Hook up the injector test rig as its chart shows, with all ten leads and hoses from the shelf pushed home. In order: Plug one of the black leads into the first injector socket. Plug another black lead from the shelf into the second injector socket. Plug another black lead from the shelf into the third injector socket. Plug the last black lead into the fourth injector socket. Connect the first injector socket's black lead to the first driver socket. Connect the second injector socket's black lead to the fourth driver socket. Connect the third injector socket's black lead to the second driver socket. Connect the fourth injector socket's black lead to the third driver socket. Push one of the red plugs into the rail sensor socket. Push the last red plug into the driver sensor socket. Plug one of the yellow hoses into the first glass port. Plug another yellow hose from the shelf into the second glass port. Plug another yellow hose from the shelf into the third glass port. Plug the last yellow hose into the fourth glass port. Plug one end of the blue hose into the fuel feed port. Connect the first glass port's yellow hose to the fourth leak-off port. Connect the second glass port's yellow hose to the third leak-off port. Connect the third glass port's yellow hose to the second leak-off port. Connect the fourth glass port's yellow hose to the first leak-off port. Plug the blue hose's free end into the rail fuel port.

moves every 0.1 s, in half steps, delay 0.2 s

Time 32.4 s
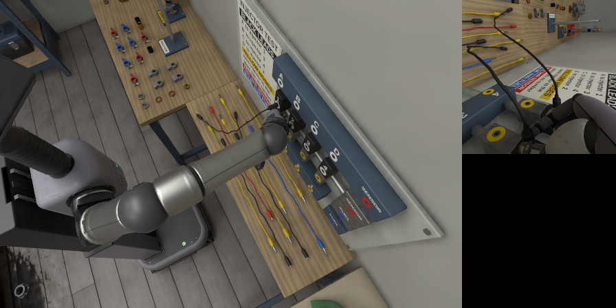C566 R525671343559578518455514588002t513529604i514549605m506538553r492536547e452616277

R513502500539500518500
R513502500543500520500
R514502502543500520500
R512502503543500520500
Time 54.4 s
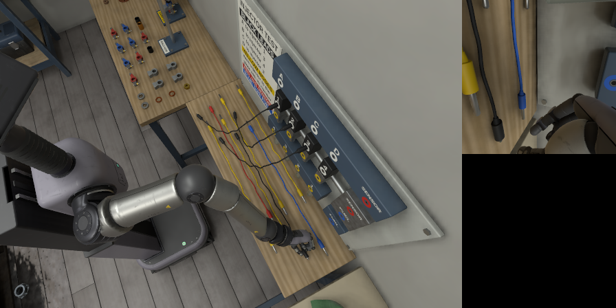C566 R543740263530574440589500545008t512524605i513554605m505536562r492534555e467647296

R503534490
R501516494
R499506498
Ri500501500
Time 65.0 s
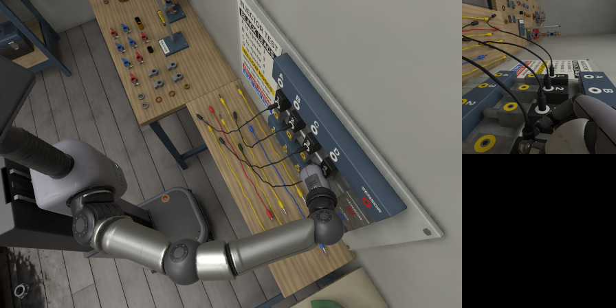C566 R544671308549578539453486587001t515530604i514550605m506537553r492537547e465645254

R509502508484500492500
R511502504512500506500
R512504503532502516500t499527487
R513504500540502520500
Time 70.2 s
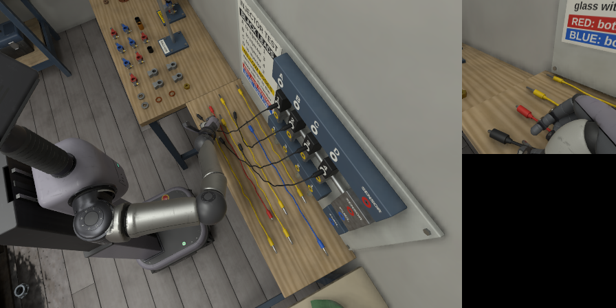C566 R453740389450572548571504570009t512524604i513555605m506536562r492534555e471674287

R493504510500502500500
R487510522
R477522543
R471534557502504499500
R468546554
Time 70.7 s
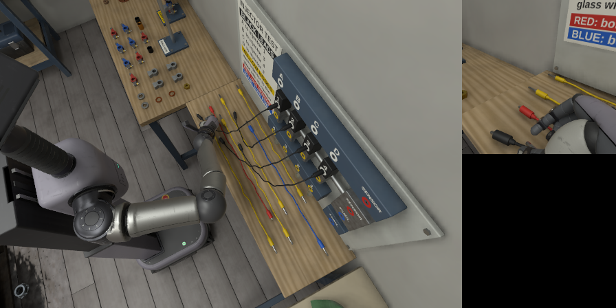C566 R451741392450572548572504569009t512524604i513555605m506536562r492534555e471675289

R471550542
R481544525
R487532512
hold
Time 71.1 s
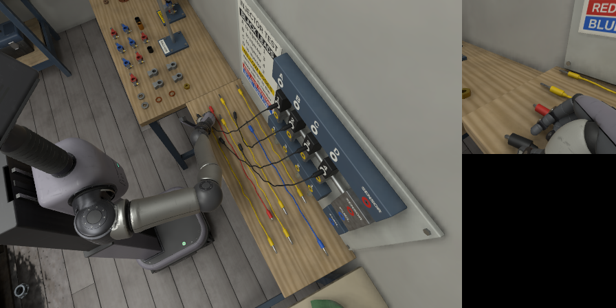C566 R447749400451572549573503568009t512524604i513555605m506536562r492534555e468683297

R496512501t500501500
Rt500510497i501492498m500500498r500500499
Rt501518494i502484495m500500497r500500498
Rt502523491i504479492
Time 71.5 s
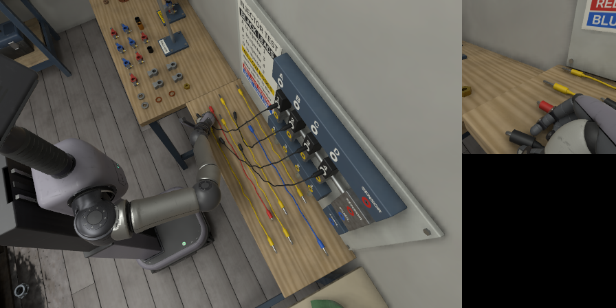C566 R446750401451572550573502568008t513525604i513554604m506536562r492534555e466686299

Rt501515495i502485495m500500497r500500498
Rt500510497i499489496m500500497r500500498
Rt500514495i494486494
Rm500500497r500500498
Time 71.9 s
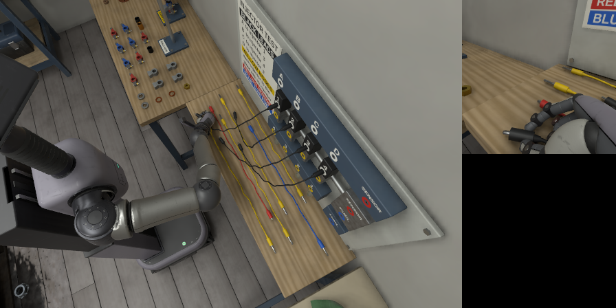C566 R446751401451572550573503568000t515531603i519551605m506536559r492534553e466686299

Rt500509497i501490496r500500498
Rt500507498i501492498m500500497r500500498
Rt500504499i501495499r500500498
Rt499502500i499496500m500501498r500500498
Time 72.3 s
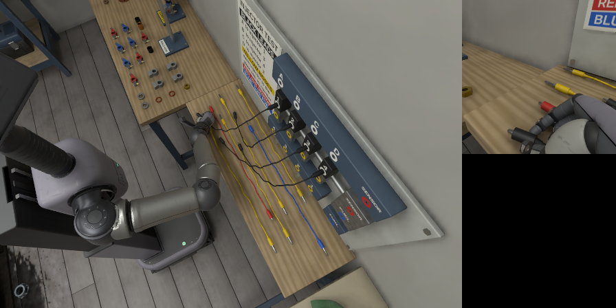C566 R446751402451571550573502568001t514530603i514551604m506536555r492534551e466686299

Rt499501500i499498500m500501500r500501499
Rt499501500i499499500m500501502
Rt499501500m500500503r500500501
Ri499500500m500500503r500500502
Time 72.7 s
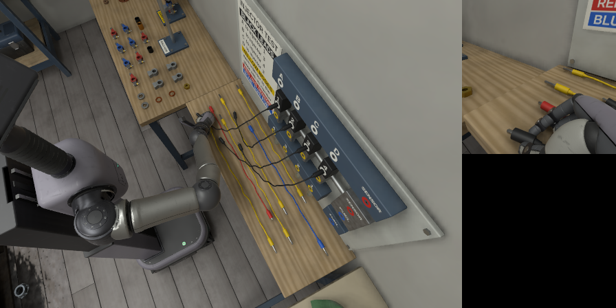C566 R446751402451571550573502568003t514528604i514551605m506537554r492535549e466686299

Rt499500500m500499503r500499503
Ri499501500m500500503
Rt499501500i499500500r500499502
Rt499506499i500495499
Rt500511497i501490497m500500499r500501499
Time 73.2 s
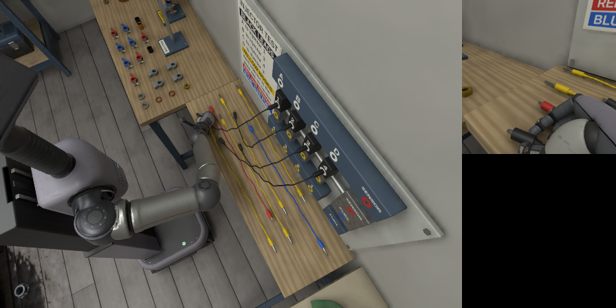C566 R446751402451571550573502568003t514528604i514551605m506537558r492534551e466686299

Rt501514495i502486495m500500497r500500498
R499510498
R499500498t500514495m500500497r500500498
R499488498m500500498r500500498
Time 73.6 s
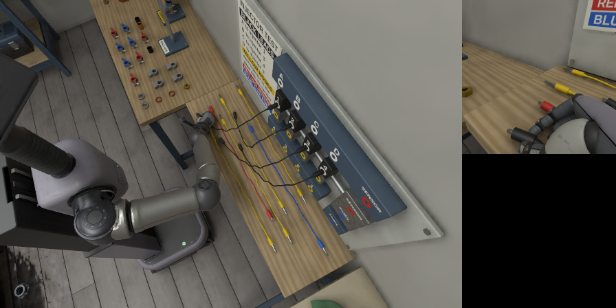C566 R446751402451571550573502568002t514530604i514551605m506537558r492535551e466686299

R505462494496506501500
R516436485494514499500t500512496i501488496m500500498r500501498
R528410474494526499500t500507498i500492498e523430470
R538396464492534499500t501505499i500495499m500501499e523426460
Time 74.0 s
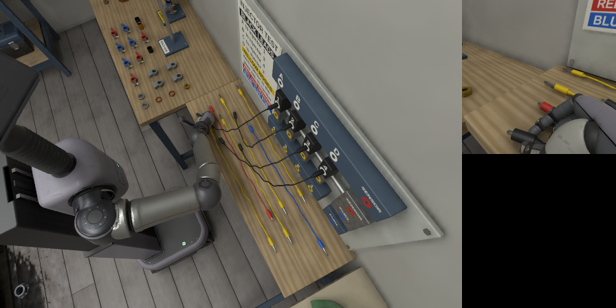C566 R446749401451572549574503568001t513530604i514551605m506537555r492534549e467684299

R544388459490542500500r500501500
R547388457489544498500t501507498i501493498
R547386457489544498500t501509497i502491497
R547388457490544497500t501510496i502489496r500500499
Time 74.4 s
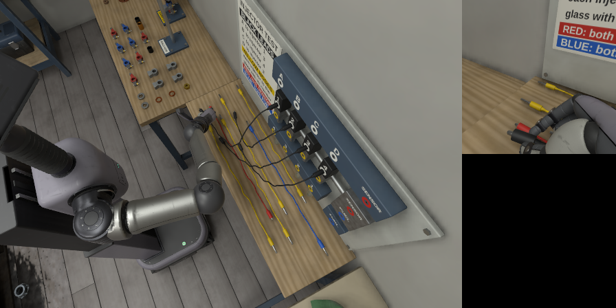C566 R453732396461574554585506553003t513529604i513552605m506538553r492535547e471672293

R546386455490544497500t501511496i502488496e499426468
R545388453492544496500t501513495i501487495m500500499
R542388450492544496500i502486495
R543390447494546495500t501514495
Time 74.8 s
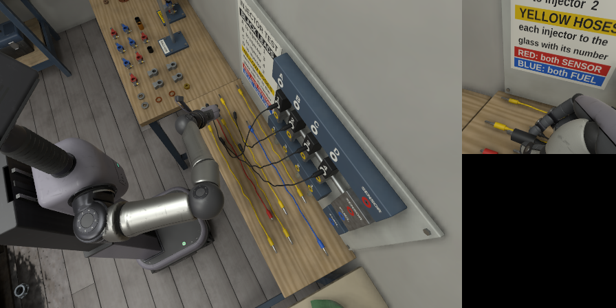C566 R462713388477578558596507528002t513530604i514551605m506538553r492536547e471657287

R543392447492546493500t502514495
R543392447494546492500
R540396447496544491500
R540400447497544492500e483454481
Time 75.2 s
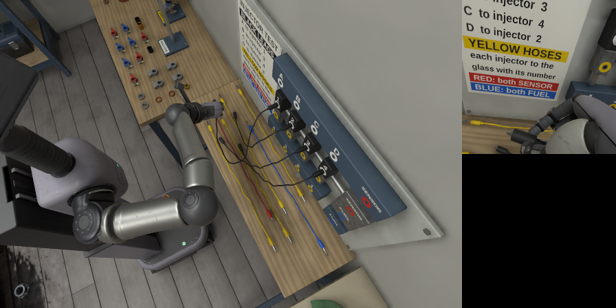C566 R470694379496581559600505501002t512530604i514551605m506538552r492536547e469645282

R540404447497544492500
R541408449498546491500
R541414451497546490500t502510497i501490497
R539420455497546490500t501505499i500495499
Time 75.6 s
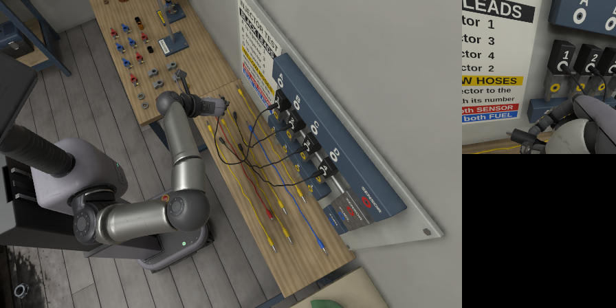C566 R478676370514582555597500474002t512530604i514551605m506538552r492536547e466636279

R539428463497544490500m500500501r500500501
R541434469498544491500i500494498
R543442475500544490500e472462526
R544448482500544490500e465456534
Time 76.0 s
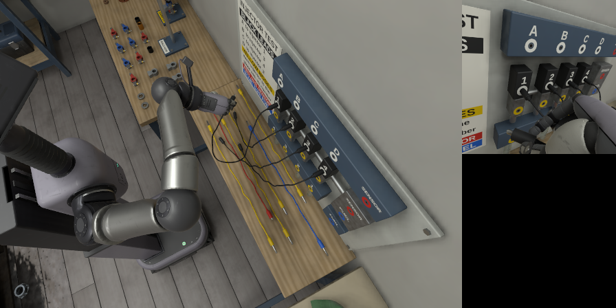C566 R486662361533581548586495449003t513529604i513552605m506538553r492536547e463629278

R544454489499546488500e463456543
R545456493499546488500e462462552
R549460498498544491500e460468560
R551464501498540491500e458474564
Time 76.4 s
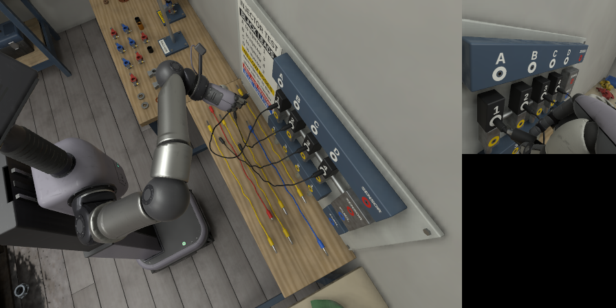C566 R495653357549579536569490428003t513529604i513551605m506538553r492536548e457622283

R550470507500532493500e469486561
R546478511501522494500t501508498i501493498
R530488510t501509497i501491497
Rt501511496i502490496
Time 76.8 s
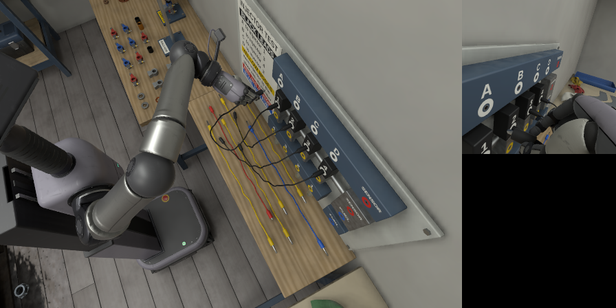C566 R504646356560577522549486414003t513529604i513551605m506538553r492536548e451618294

R503498500t501510497i502491497r500500499
R499498498499500498500t501506498i501494498
R497498500t500505498
Rr500500501
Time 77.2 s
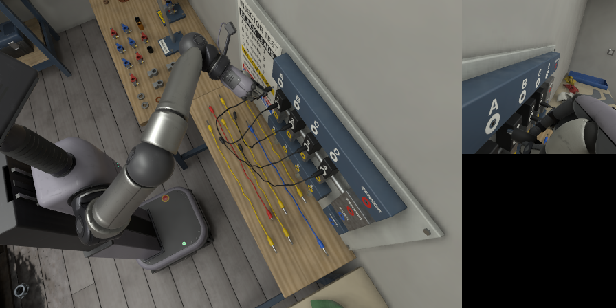C566 R509645357562576519544486411002t513530604i513551605m506538553r492536547e450618298

hold
hold
hold
hold
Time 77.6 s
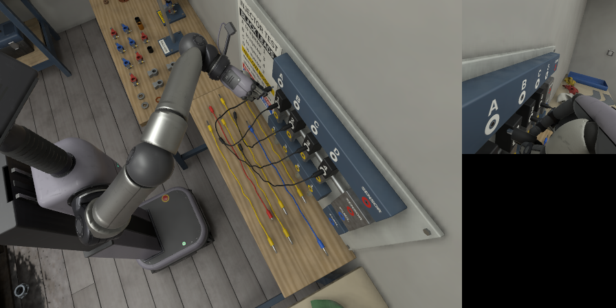C566 R509645357563576519544486411003t513529604i513551605m506538553r492536547e450618298

hold
hold
R510500507502500499500
R520500513
R526500515
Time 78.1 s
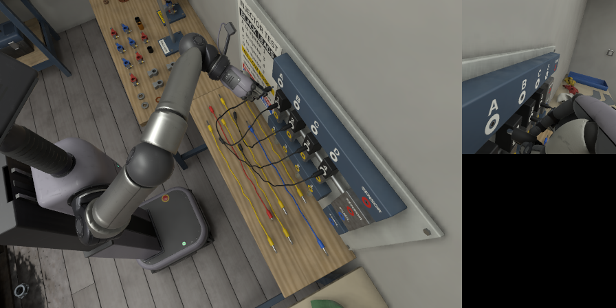C566 R509645357563576519544486411003t513529604i513551605m506538553r492536548e450618298

R524498515500498497500
R516498511
R508498507498498497500
R502498506487500492500
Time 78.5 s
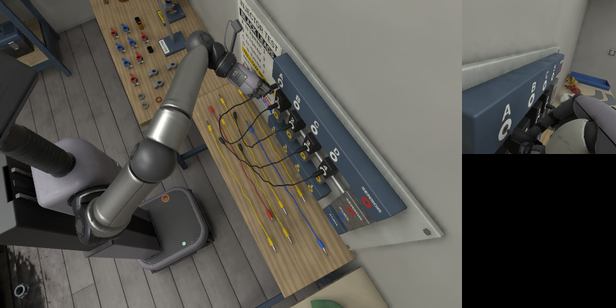C566 R513645360563575520544486411003t513529604i513551605m506538553r492536548e451620301

R500500507475500487500t501507498
R500502507464500482500t501509498i501492498
R500502507459500479500t502510497i502491497r500500499
R500504507457500480500t502511496i502489496
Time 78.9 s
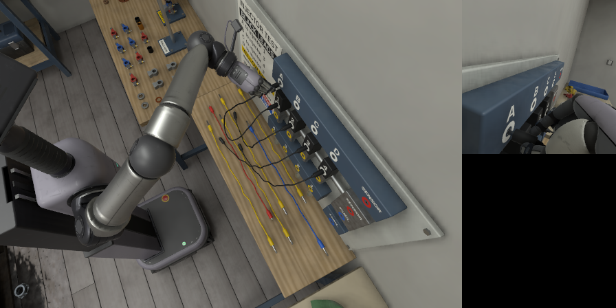C566 R514645360567573513544476413003t512529604i513551605m506538553r492536548e450621304

R500504507460500480500t502512496i502487496
R502502506472500486500t503514495i502486495m500500499
hold
hold
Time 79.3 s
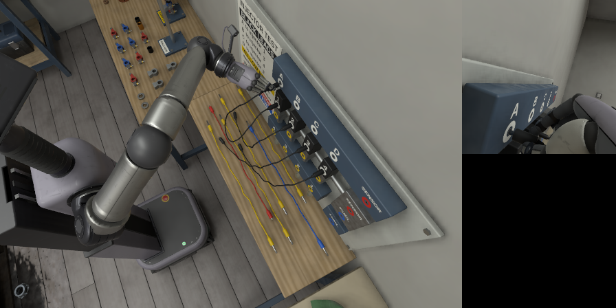C566 R514645361575566496539451422002t512530604i513551605m506538553r492536547e447622309

hold
hold
hold
hold
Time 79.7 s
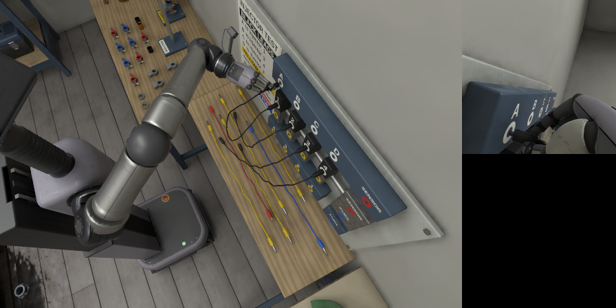C566 R514645361576564494538447424001t512530604i513551605m506538552r492536547e447623311

R504504502515500506500t504520492i504479491m499500501
R504504502528500514500t505525488i505474487
R507504502539500518500t505526488
R508502501541500521500i505473487
R510502503541500521500m500500499
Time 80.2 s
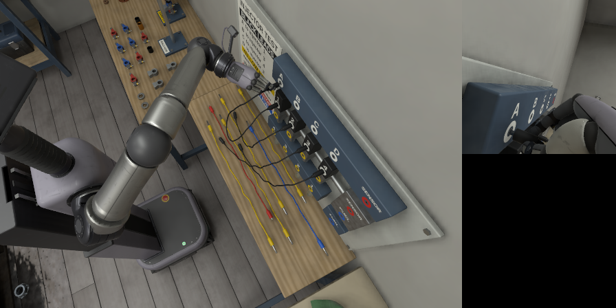C566 R514645361575567498539453421001t512531604i513551605m505538553r492536547e447622310

R512502503541500521500i505473486
R512504503541498521500
R512504503540498520500
R511504504529498515500
